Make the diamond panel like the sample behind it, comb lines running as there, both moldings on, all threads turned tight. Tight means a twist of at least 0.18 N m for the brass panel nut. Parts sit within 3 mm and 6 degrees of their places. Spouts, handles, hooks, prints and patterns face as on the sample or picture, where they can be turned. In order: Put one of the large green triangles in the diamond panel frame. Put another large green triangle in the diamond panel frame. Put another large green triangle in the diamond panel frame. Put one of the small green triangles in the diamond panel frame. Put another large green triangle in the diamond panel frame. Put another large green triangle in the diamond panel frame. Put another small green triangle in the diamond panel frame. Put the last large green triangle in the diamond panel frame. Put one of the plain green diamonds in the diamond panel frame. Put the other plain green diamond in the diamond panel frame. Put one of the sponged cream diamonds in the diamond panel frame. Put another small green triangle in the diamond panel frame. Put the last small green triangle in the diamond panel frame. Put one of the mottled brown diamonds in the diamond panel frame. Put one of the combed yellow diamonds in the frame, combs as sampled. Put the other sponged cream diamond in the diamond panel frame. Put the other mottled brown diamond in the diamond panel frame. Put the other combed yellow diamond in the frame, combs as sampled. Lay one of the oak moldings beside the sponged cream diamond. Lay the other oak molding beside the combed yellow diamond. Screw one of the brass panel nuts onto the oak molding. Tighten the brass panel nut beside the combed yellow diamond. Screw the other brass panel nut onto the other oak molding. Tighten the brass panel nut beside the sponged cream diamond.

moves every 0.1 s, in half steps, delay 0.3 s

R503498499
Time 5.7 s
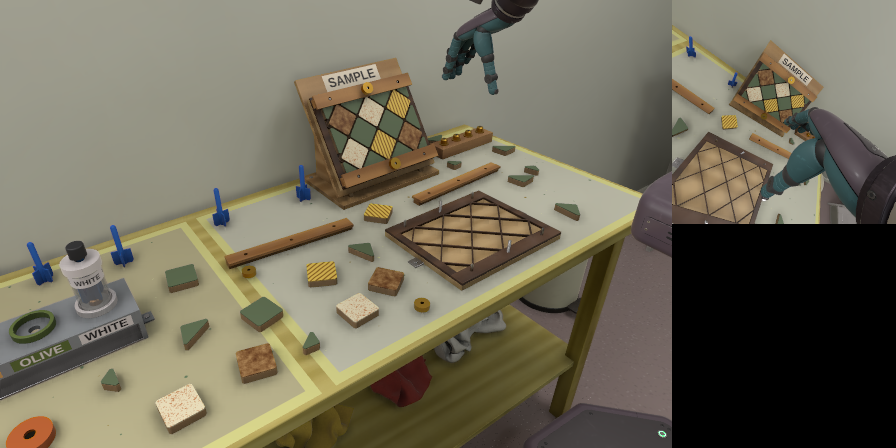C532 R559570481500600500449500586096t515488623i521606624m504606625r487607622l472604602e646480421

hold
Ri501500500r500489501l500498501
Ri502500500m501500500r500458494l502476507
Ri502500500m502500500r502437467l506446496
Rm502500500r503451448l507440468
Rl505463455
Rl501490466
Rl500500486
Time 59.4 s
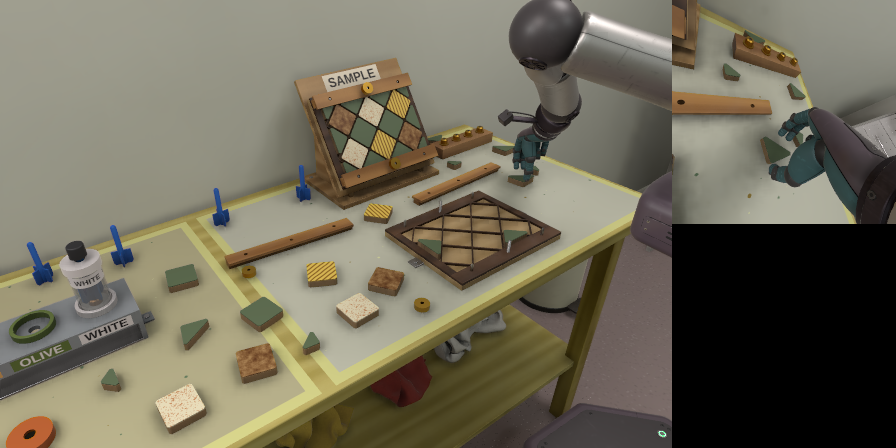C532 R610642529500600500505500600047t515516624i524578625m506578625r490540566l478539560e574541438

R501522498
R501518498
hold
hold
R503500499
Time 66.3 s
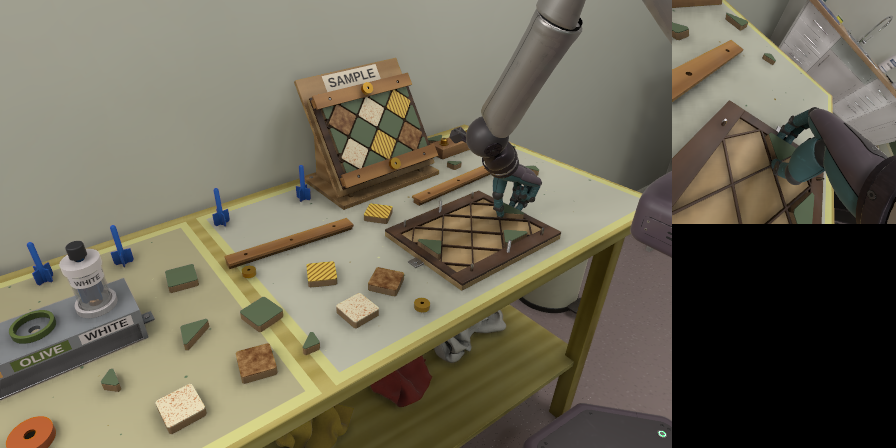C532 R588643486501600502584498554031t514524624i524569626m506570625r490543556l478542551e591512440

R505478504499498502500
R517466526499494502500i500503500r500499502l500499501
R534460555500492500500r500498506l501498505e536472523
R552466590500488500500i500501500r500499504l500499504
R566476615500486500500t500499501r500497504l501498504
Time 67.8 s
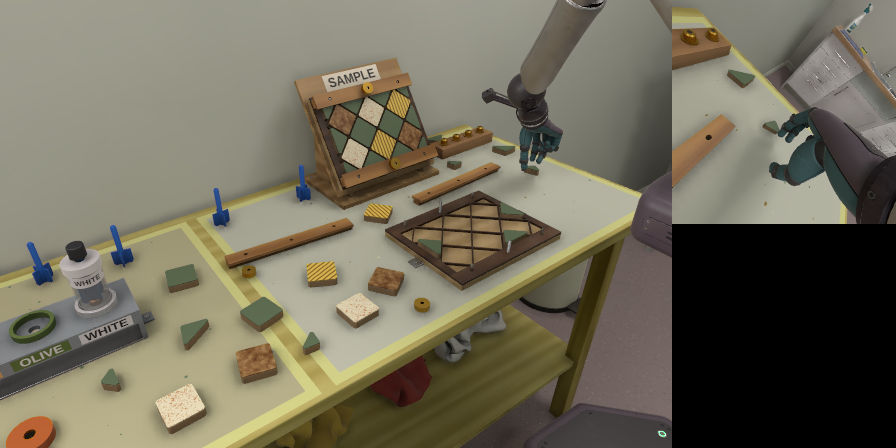C532 R616636535500600500570500572042t515518625i524576626m506575625r490540565l479539559e608511466

R505516509
R504508501
hold
hold
hold
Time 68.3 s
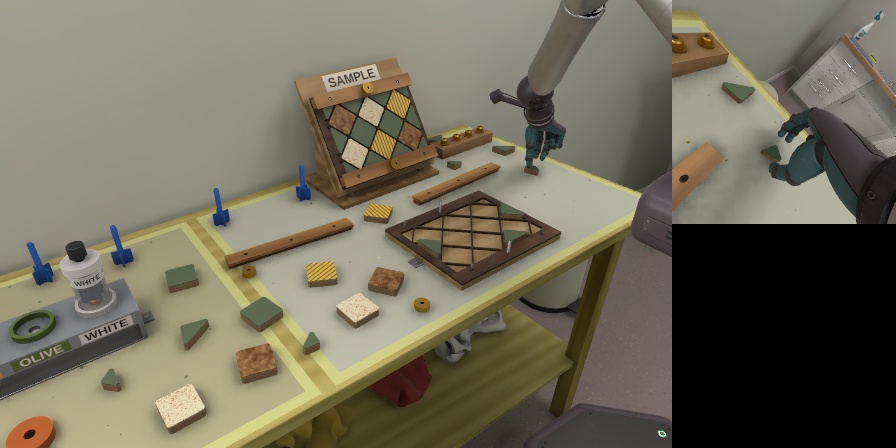C532 R621641543500600500567500574042t515518625i524576626m506575625r490540566l478539560e609516472

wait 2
R501504498t500505500i500494500m500495500
R501510498502498501500
R501520498502496501500t500503500i500498500m500499500
R501524498500496500500t500507499i500496499m500497499r500500499l501500499
R501522498t500502499i500497499m500498499r500499500l501500500
R500516500500498500500t500505499i500496499m500496499r500500499l500500499
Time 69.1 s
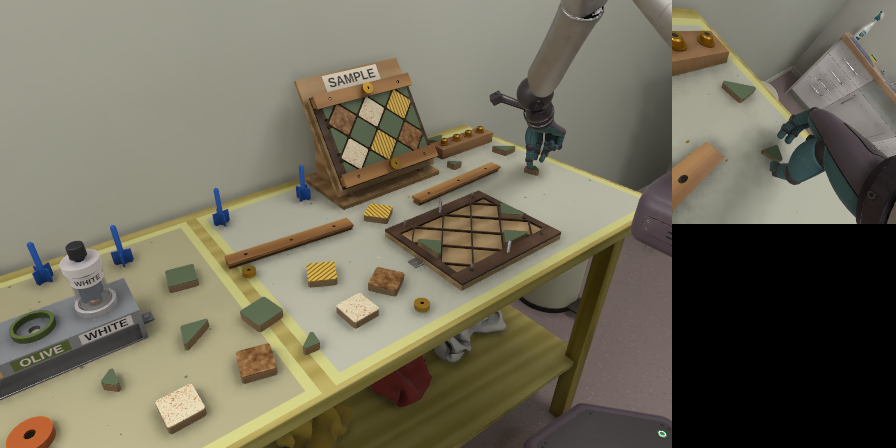C532 R621642543500600500566500575033t515522625i524571626m506571625r490540566l478539560e607517472

Rt500498500i500501500m500500501r500500501l500500501
hold
R501500498
hold
R503500499
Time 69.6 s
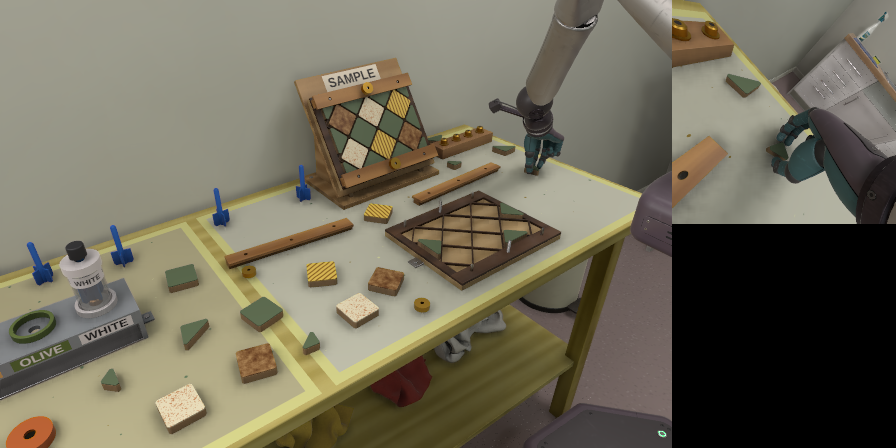C532 R621646543500600500565500576028t515526624i524568625m506569625r490540566l479539560e606520472

hold
Rt500504501i500496501m500495500
R503500499
Rt500504500i500495500m500494500
Rt500505500i500493500m500494500
R503500499t500505500i500493500m500494500
Rt500504500i500494500m500494500
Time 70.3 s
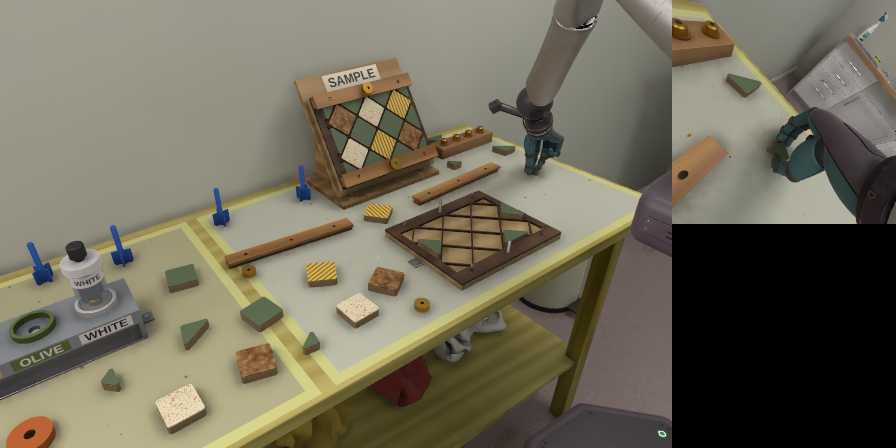C532 R621646543500600500565500576023t515528625i524566626m506565626r490540567l479539560e605520472

Rt500502499i500497499m500499499
Rt500507498i499496498m500498498r500500499l500500499
Rt501512497i499495498m500496498r500500497l500500497
Rt501513496i499494498m500495498l501500497
Rr500500497
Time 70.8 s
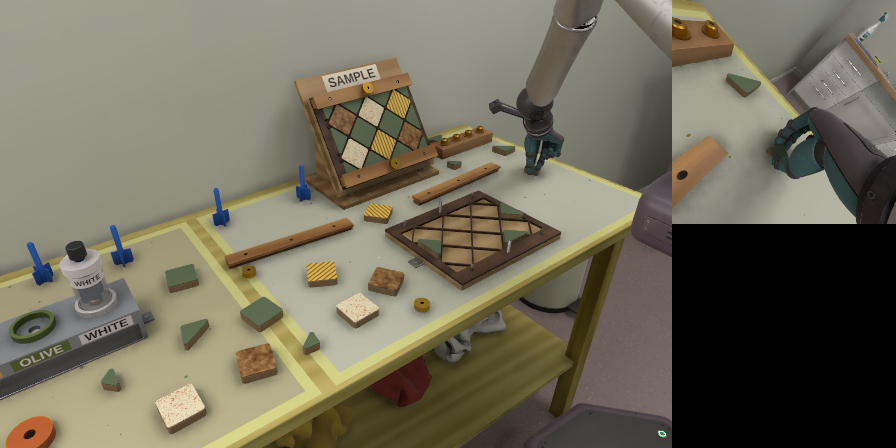C532 R621646543500600500565500576015t515530625i524560626m506560625r490540566l479539560e605520472

R501488498i499493498m500494498r500500497l501501497
R500476496500496500500t501512497r500500497
R487460484500490500500r500500497l500500498
R472450467500484500500r500500497l500500498
R448452442500478500500e495450442
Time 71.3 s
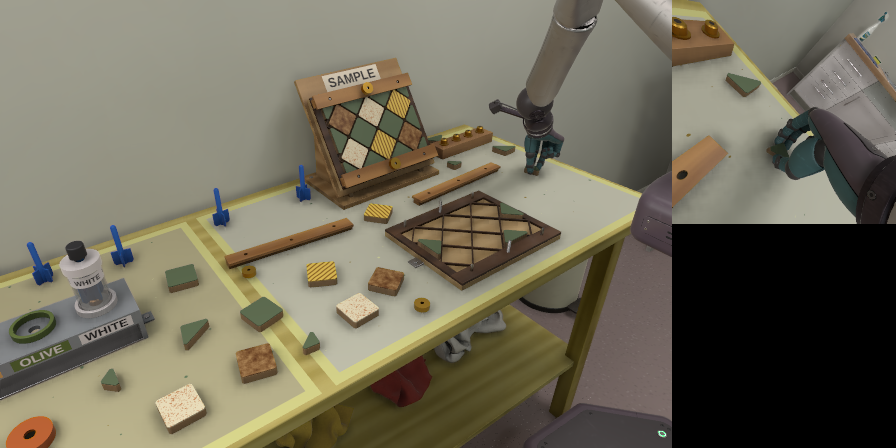C532 R621646543500600500565500576013t515532624i524560626m506559626r490540562l479540556e606519472

R426460421500474500500r500501497l500501498
R411476406500470500500
R403486399500466500500
R402494396500466500500t502512496r499501499l500501499
R403498397500466500500e462488416
